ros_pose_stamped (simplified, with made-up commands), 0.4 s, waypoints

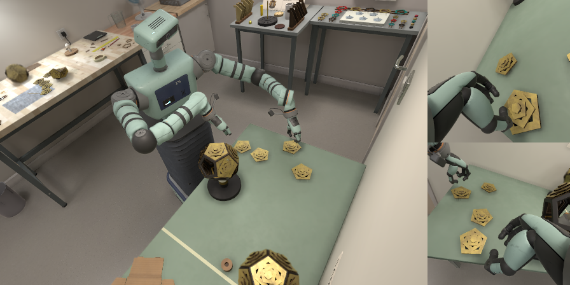R 403 76 144, -16 40 -90, 97 -11 -22, 13, tips 14 21 90, 14 58 91, 5 37 62. L 618 299 60, 0 0 -100, -96 28 0, 13, tips 14 -21 90, 14 -58 92, 5 -37 62. Base. Camera 1068 -371 927, -60 33 -73, 62 77 -16
right_pose: {position: {x: 0.4035, y: 0.0764, z: 0.1436}, orientation: {x: -0.742, y: -0.634, z: -0.069, w: 0.208}}
right_gripper: {position: 0.0134}
right_thumb: {thumb_x: 0.0141, thumb_y: 0.0211, thumb_z: 0.0903}
right_index: {index_x: 0.0142, index_y: 0.0576, index_z: 0.0912}
right_middle: {middle_x: 0.0054, middle_y: 0.0365, middle_z: 0.0620}
left_pose: {position: {x: 0.6177, y: 0.2988, z: 0.0599}, orientation: {x: -0.599, y: 0.801, z: 0.002, w: 0.001}}
left_gripper: {position: 0.0134}
left_thumb: {thumb_x: 0.0139, thumb_y: -0.0214, thumb_z: 0.0900}
left_index: {index_x: 0.0144, index_y: -0.0577, index_z: 0.0916}
left_middle: {middle_x: 0.0054, middle_y: -0.0370, middle_z: 0.0622}
base: {forward: 0.0000, left: 0.0000, turn_left: 0.000}

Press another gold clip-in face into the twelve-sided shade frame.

right_pose: {position: {x: 0.4390, y: 0.1318, z: 0.0623}, orientation: {x: -0.698, y: -0.716, z: 0.002, w: 0.002}}
right_gripper: {position: 0.0137}
right_thumb: {thumb_x: 0.0143, thumb_y: 0.0209, thumb_z: 0.0901}
right_index: {index_x: 0.0147, index_y: 0.0574, index_z: 0.0912}
right_middle: {middle_x: 0.0054, middle_y: 0.0367, middle_z: 0.0618}
left_pose: {position: {x: 0.6176, y: 0.2989, z: 0.0601}, orientation: {x: -0.599, y: 0.801, z: 0.002, w: 0.000}}
left_thumb: {thumb_x: 0.0137, thumb_y: -0.0214, thumb_z: 0.0900}
left_index: {index_x: 0.0140, index_y: -0.0572, index_z: 0.0908}
left_middle: {middle_x: 0.0054, middle_y: -0.0366, middle_z: 0.0617}
base: {forward: 0.0001, left: 0.0002, turn_left: 0.000}
